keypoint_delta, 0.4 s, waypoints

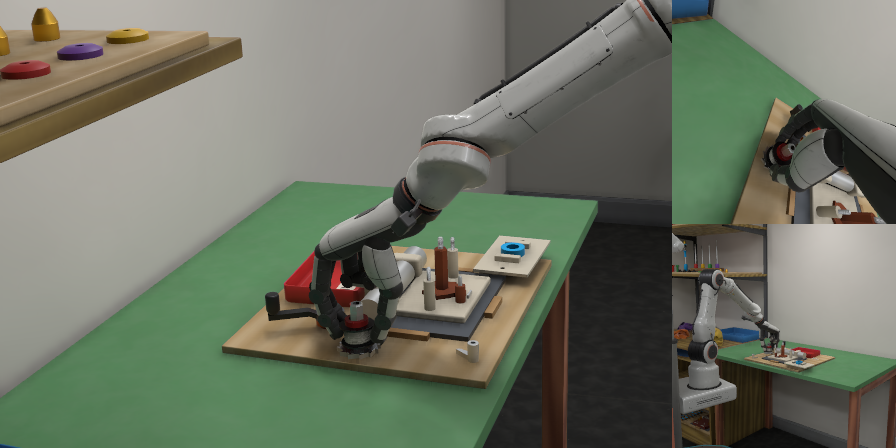R -7 611 1276, -2 100 4, -86 -3 51, 36, tips 21 38 177, 34 95 178, 9 95 178, -14 57 94, -30 56 85. Base. Camera 659, -2 34 94, 100 6 0

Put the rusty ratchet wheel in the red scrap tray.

R500508500504500498496500502t500500500i500500500l500500500 B500500500
